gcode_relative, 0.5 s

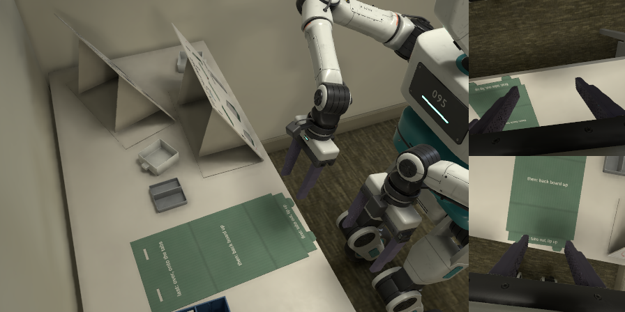R 483 -20 152, 25 2 -97, 7 -100 0, 70. L 409 187 148, 23 0 -97, -2 100 0, 109. Camera 851 598 1033, -22 -63 -74, -94 33 0

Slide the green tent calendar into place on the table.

T1 G91 G1 X28.1 Y17.7 Z-47.1 A0.4 B-4.7 C-0.1 S69.9
T2 G91 G1 X-4.2 Y1.3 Z-8.4 A-0.1 B-0.8 C-0.1 S108.9
